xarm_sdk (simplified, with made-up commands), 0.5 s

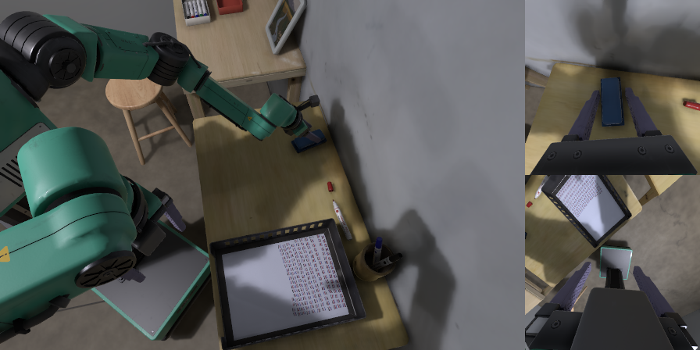R 385 68 403, 0 0 -100, 0 -100 0, 80. L 391 629 60, 30 51 -81, 86 -52 -1, 48. Camera 584 57 854, -27 39 -88, 83 55 -1
right.set_servo_cartesian([384.9, 68.4, 403.1, -180.0, 0.1, 0.0])
right.set_gripper_position(850)
left.set_servo_cartesian([391.0, 629.3, 60.3, -179.4, -36.4, 58.5])
left.set_gripper_position(510)

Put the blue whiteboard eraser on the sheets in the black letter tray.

right.set_servo_cartesian([384.9, 68.5, 402.8, -179.9, 0.0, 0.0])
left.set_servo_cartesian([381.8, 624.1, 61.0, -179.7, -35.6, 58.7])
left.set_gripper_position(807)
